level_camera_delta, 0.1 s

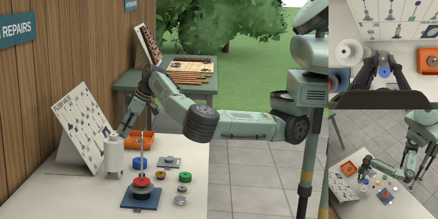R -143 534 1494, -45 89 5, 12 0 99, 26. Base. Camera 691, 1 29 96, 100 -2 0

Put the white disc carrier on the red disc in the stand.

R508457474500500500490 B500500500
